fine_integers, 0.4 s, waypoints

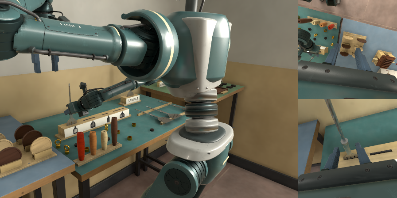R 550 99 121, 87 -7 -49, -8 -100 0, 42. L 322 329 380, 0 0 -100, 8 100 0, 42. Base. Camera -313 681 502, 56 -78 -30, -80 -59 4
54975,9918,12108,26800,-1064,15605,4238,32153,32930,38043,1301,31362,20,4208,0,0,0

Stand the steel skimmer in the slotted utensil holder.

50783,6521,16231,28192,-1105,13080,4238,32144,32926,38052,1303,31361,22,4208,-13,-5,0
